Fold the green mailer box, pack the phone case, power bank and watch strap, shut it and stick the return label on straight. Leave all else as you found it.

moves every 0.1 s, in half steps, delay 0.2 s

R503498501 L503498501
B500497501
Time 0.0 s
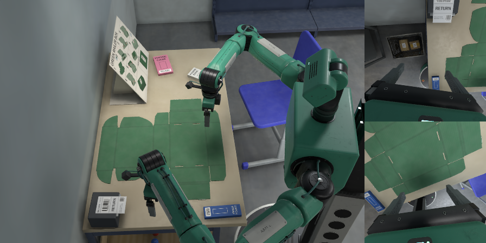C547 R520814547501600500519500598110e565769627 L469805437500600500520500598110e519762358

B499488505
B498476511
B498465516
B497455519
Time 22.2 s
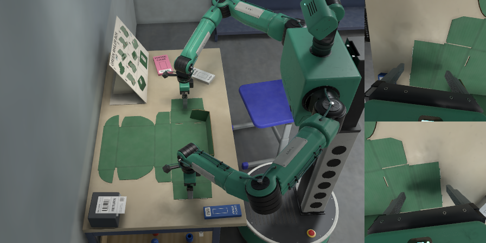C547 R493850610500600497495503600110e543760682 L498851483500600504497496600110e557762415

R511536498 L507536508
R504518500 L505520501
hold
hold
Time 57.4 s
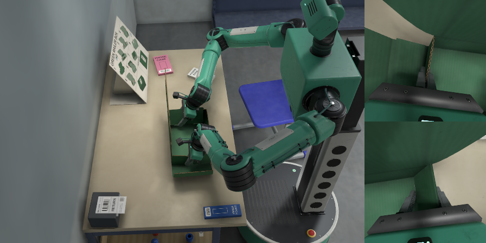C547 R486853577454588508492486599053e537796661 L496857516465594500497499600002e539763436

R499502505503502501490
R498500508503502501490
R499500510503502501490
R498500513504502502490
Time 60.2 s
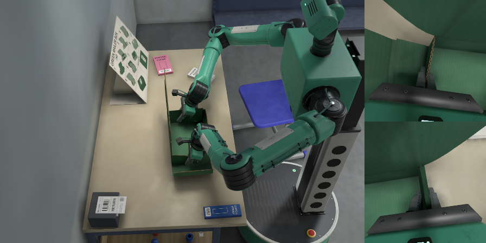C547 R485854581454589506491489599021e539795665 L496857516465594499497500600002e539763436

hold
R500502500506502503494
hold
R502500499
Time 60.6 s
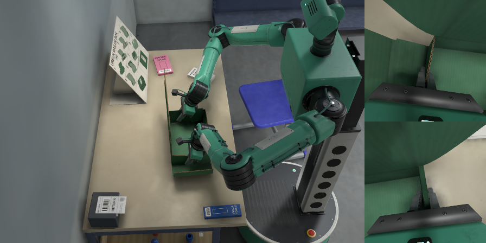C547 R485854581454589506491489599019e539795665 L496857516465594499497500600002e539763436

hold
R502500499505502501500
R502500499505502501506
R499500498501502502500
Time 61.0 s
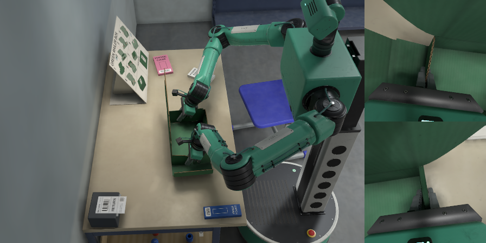C547 R485854581454589507491488599018e539795665 L496857516465594499497500600002e538763436

R499502498497500499492
R500502500496500500500
R501502502494500501500
R499504503494500501500
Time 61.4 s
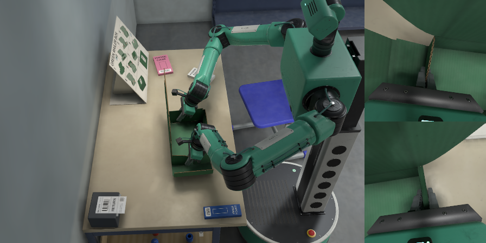C547 R484854581454589504491491599016e539795666 L496857516465594499497500600002e539763436

R499504503496500500495
R499504505497500499500
hold
hold
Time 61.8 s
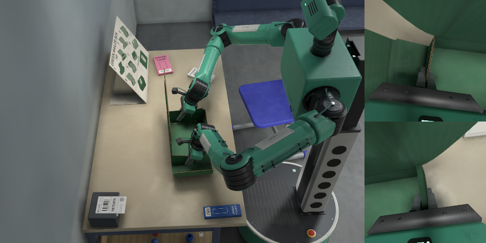C547 R484854581454589498490497599012e541795668 L496857516465594499497500600002e539763436

R499516503500502500500
R499528503497502499500
R499536503497500499508
R499540503499500498506
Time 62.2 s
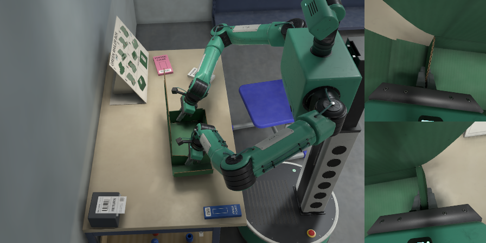C547 R484855581454589497490498600012e542796669 L496857516465594499497500600002e538763436

R498544504499500498507
R498546504498500501506
R498544504
hold
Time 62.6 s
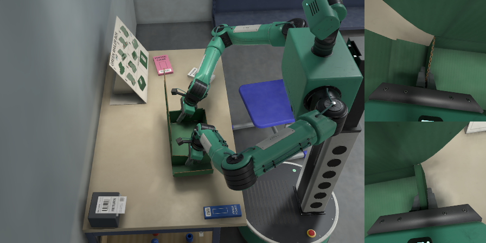C547 R484857581456590497491499600013e542796668 L496857515465594499497500600002e538763437

hold
hold
hold
hold
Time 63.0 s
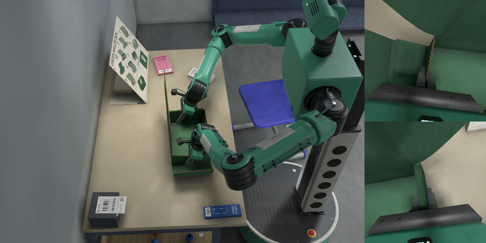C547 R485857581457590497491500600013e542797668 L496857515465594499497500600002e538763436

hold
hold
hold
hold
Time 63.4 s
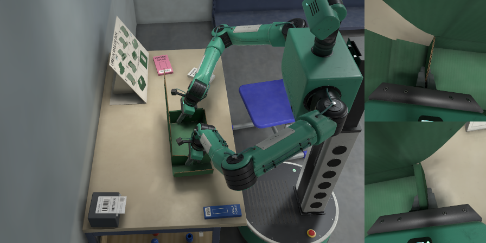C547 R485857581457590496491500600013e542797668 L496857515465594499497500600002e538763436

hold
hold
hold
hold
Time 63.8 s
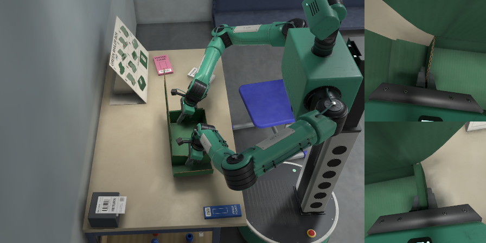C547 R485857581457590496491500600013e542797668 L496857515465594499497500600002e538763436

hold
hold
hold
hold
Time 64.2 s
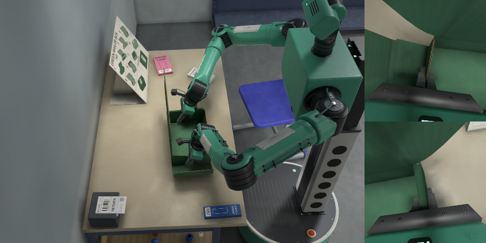C547 R485857581457590496491500600013e542797668 L496857515465594499497500600002e538763436

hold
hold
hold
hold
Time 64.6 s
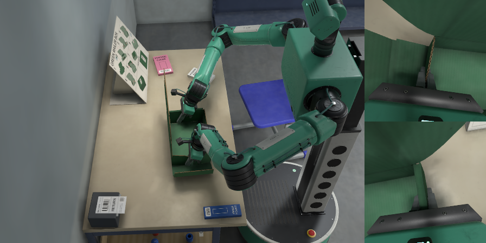C547 R485857581457590496491500600013e542797668 L496857515465594499497500600002e538763436

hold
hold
R495528503499498505492
R494518501
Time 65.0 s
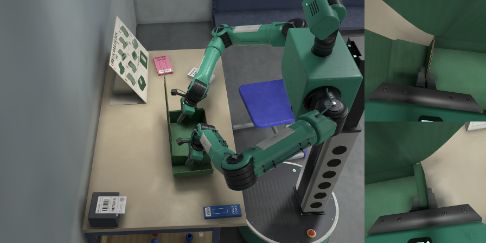C547 R485857581457590496491500600013e542797668 L496857515465594499497500600002e538763436

R492508502
R492502502
R494506501
R497514502500500507504
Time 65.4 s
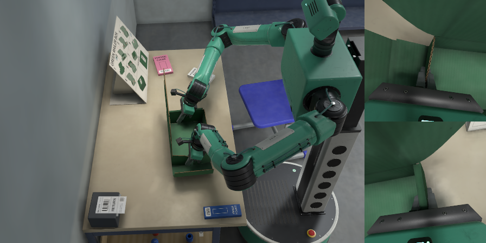C547 R484857581457590496490500600013e542797669 L496857515465594499497500600002e539763436

R497522502
R497530502500500507506
R497538502
R497546502
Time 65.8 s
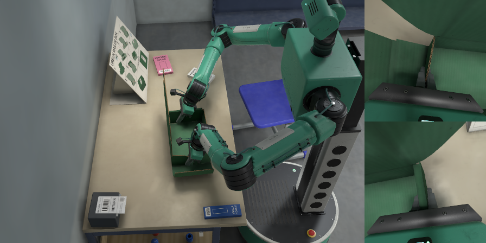C547 R484857581457590496490500600013e542796668 L496857515465594499497500600002e538763436

R498548504
hold
hold
hold
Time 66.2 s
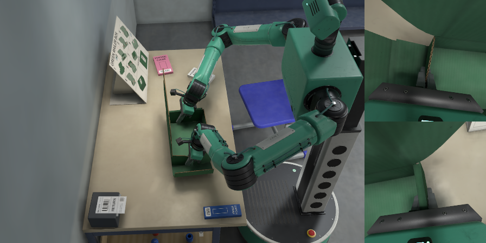C547 R484858581457590496490500600013e542796668 L496857515465594499497500600002e538763437

hold
hold
hold
hold
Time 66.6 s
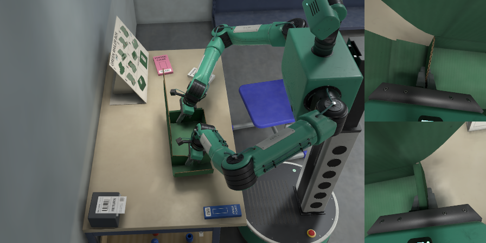C547 R484858581458590496490500600013e542797668 L496857515465594499497500600002e538763437

hold
hold
L501500502499498498510
L500488504501498497516
Re512522500 L501458506504498500500e505474493
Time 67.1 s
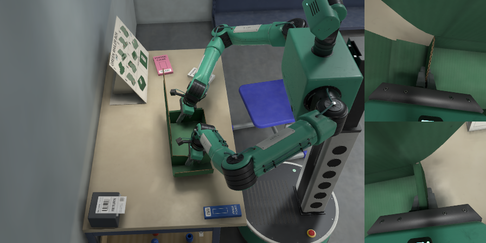C547 R484858581458590496490500600013e542797668 L496857515465594499497500600002e538763436

L505432504507496500503e511460480
L505412497513496499500e527456463
L507404484517498497500e541454448
L507412457521500492500
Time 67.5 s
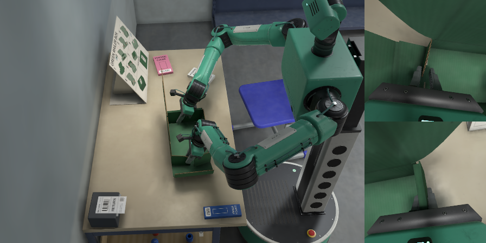C547 R484858581458591496490499599013e542796668 L497849516465594501495497600021e540758434

L509428432524504490500
L509444413528506488500
L508454407531508489500
L510474402534508491500
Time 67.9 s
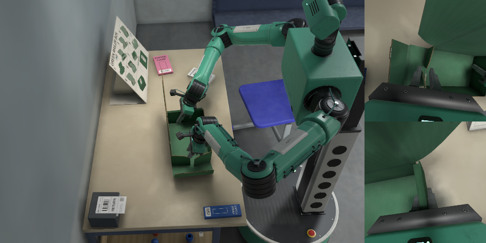C547 R484858581458591496490500599013e542796668 L499830507469594516495482598021e553750419

L509496404537510497507e616526432
L508522414539510500500
L505548430539510503512
L500576453538510506500
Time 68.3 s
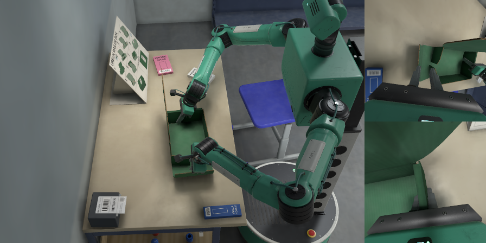C547 R484858581458591496490499599013e542796668 L501824486476588541499458591028e578754401

L497588474536508507500
L498560492523504503500
hold
hold
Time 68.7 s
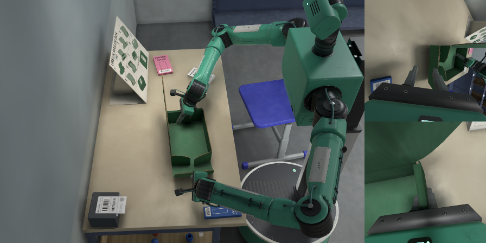C547 R484858581458591496490499599013e542796668 L501838475477572566506433574040e589765396

hold
hold
L498502501
hold
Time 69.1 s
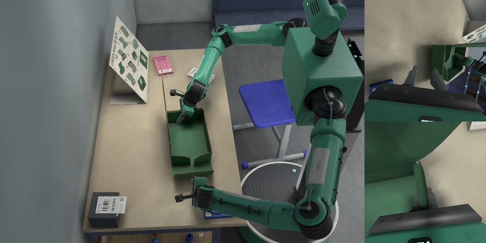C547 R484858581458591496490499599013e542796668 L501840474477569568506431572040e589766396

hold
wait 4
L496500505
L494502506
hold
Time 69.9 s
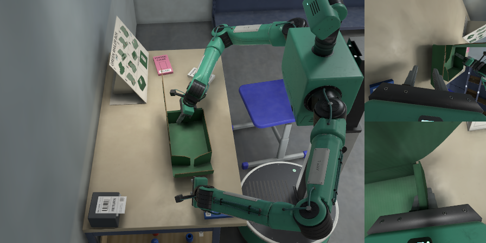C547 R484858581458591497490499599013e542796668 L501840474477569568507431572040e589766396

hold
R495538503 L493508536504502500511
R495530503 L489514572507502500529
R495524503 L489514588507502500500e454514520
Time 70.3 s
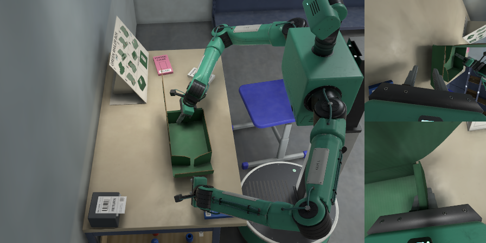C547 R484858581458591497490499599013e542796668 L501841475477569569507431572040e589767397

R495518503 L495510586505500501510e456504519
L503520580505500501500
R497518502 L507530572503502501478
L503532561500500500500
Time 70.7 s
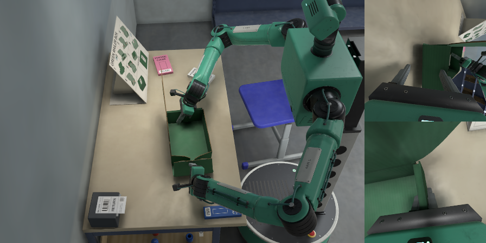C547 R484858581458591496490499599013e542796668 L499844493478565572508427568078e580769401

L498522552493498500484
L495494542487498498500e450458525
L494464538485498497507
L494452541488498500500
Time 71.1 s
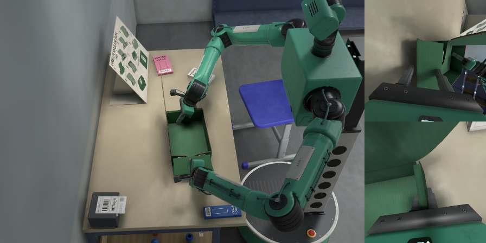C547 R484858581458591496490499599013e542796668 L499849505478567571507428570059e571771406

L495452547
L491462552490498499500
R498518504500502507500 L489474553480496498496e436434556
L488492542465492500500e435440563
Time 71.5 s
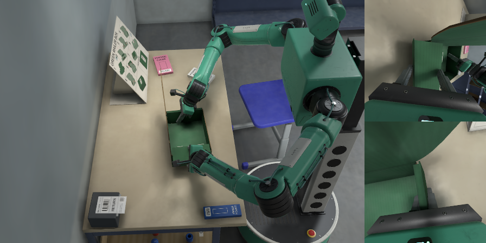C547 R484858581458591496490500599013e542796668 L498839514477572566506433574067e562759411

L489506525453488502497e439462566
L487516510445486505500e436470577
L486518504441484507496
L485524502442482508500
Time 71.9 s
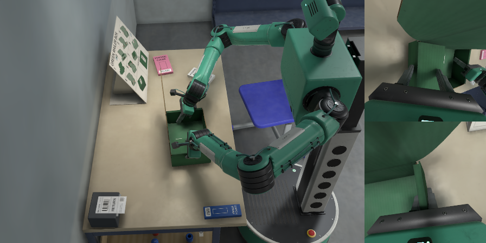C547 R484858581458591496490500599013e542796668 L496839521473587541500457590061e549747423

L484528500448482510500
L483534498459486513500e453516578
L482542497471492514493e468544549
L482546492479496512500
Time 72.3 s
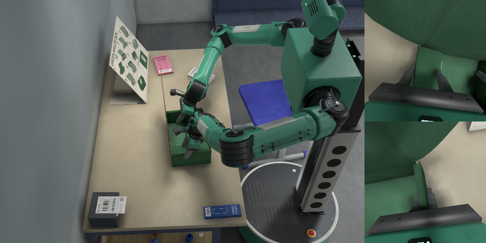C547 R484858581458591496490500600013e542796668 L493844521465594501490495599057e536742443

L485544490484500509485
L490532487490502506500
L495526491495502503482e500532493
L497520488501500502500e507528480
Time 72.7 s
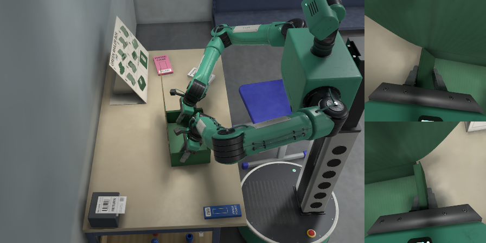C547 R484858581458591497491499600013e542796668 L489851519457589487488509599038e531749452

L500514493507500500490
R498520497 L499512491510500501490
L499510494513498502491
L499508494510498501497
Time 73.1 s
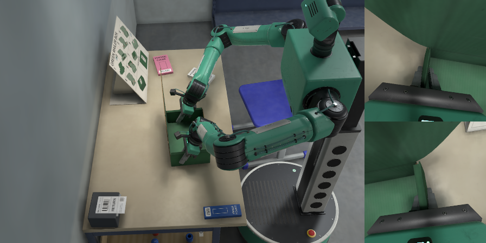C547 R484858582458591497491499600013e542797668 L489854517455589490490506599015e532752448

hold
hold
hold
L499504498500500500497
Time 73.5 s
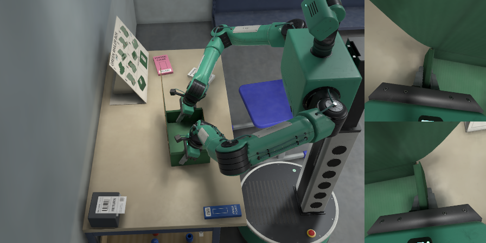C547 R484858582458591497491499600013e542797668 L489854517455589495489500599012e534754444

hold
L501504497502498499494
L501504497502498499494
hold
hold
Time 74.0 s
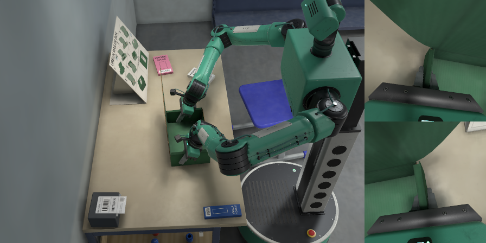C547 R484858582458591497491499600013e542797668 L489854516454589495489500599011e534754444

hold
hold
R500500500500500500500 L500500500500500500500
hold
R499500498
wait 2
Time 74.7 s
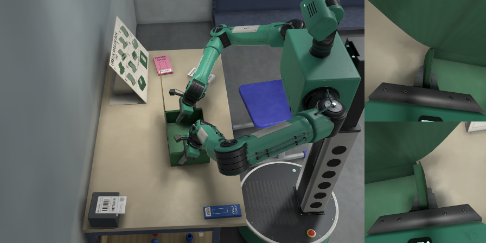C547 R483858582459591497490499600013e541796668 L488854516455589494489501599011e534754444

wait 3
L503514501
L501526502504500500500
L500536500
L500546500
L500552500
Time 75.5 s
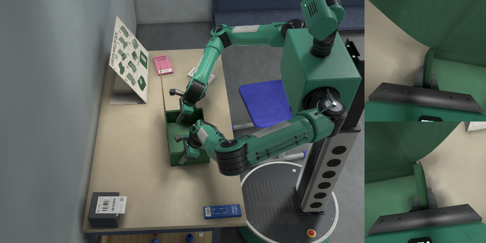C547 R484858582459591497491499600013e541796668 L488854516454589495489501599011e534754444

L500556500
L500556500
L500554500504500500509
hold
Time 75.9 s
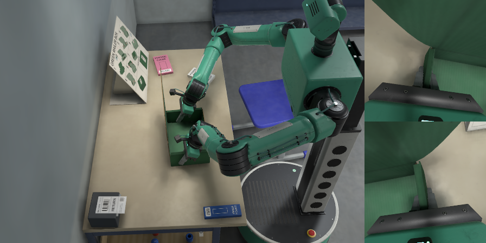C547 R484858582459591497491499600013e541796668 L488855516454589494489501599012e534756444

hold
hold
hold
hold
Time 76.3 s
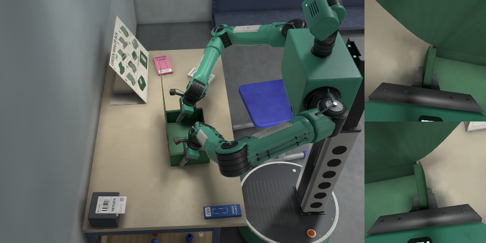C547 R484858582459591497491499600013e541797668 L489857517457590495488500599014e534757444

hold
R499496498499500503510e500500500 L497520499501500506510e498512504
R497492499500500504515 L497504499501500506514e500502500
R496484500498498508500 L496488500501502509500e503496494
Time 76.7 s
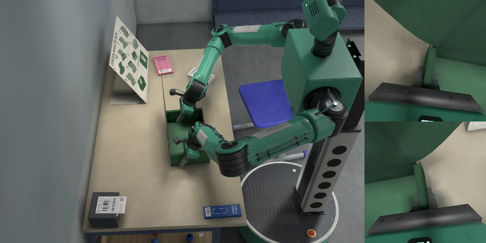C547 R484858582459591497491499600013e541797668 L489858517458590495488500599014e534757444

R496478500497496511500 L496476498e505492493
R500480500 L501480497e502492496
L502486499
hold
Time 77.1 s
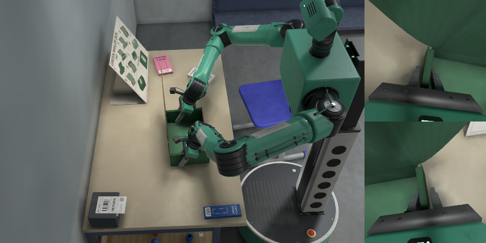C547 R483855582455589495489500599028e542796670 L488856517456590496489499599028e534755444

hold
hold
hold
L503500498
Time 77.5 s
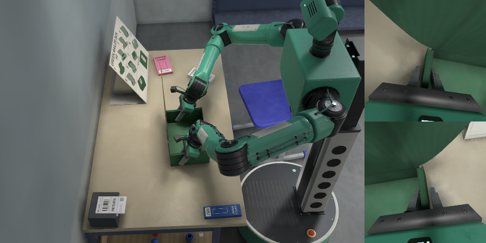C547 R483854582454589495489500599028e542795670 L488854517455589496489499599028e534754443

L505498497
L505498497
hold
hold
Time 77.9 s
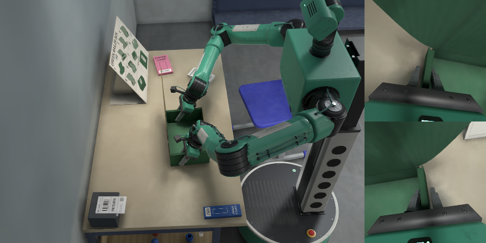C547 R483854582454589495489500599028e542795670 L488854516455589496489499599028e535754443

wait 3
R516456504503502477506 L522458501502500480506
R531412510506502455515 L540418502504500459513
R540398516504502447500 L549404497507502449500
R542414529505506449516 L553416488507502449506
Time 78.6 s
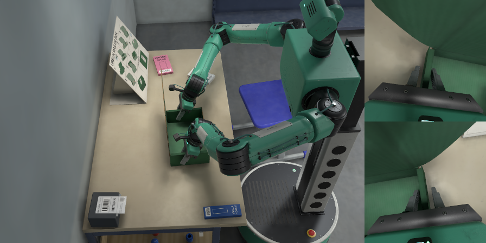C547 R484848582464593497490500599042e541793670 L491848516464593496489500599040e535751442

R530438555502516460500 L554440466505502458500e531474461
R514462580501526474519 L553464444503502470506e537486453
R502482603499534487500 L555486424503500485500e553498432
R498492615500540496519 L558502408501500495505e566504422
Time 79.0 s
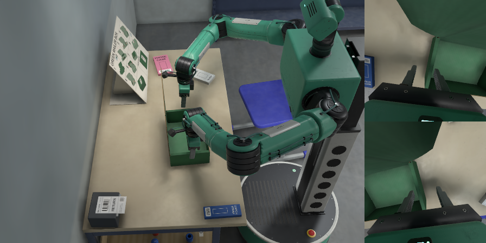C547 R491832591495600499499501600069e538783671 L502833511496600500490499600053e541740435

R496498616500542500500 L558510401
R492500616500542500512 L555510400499502498505
R483500614500542500500 L554510401e587528423
R478502613500544500500 L554510401498502501505e595540428
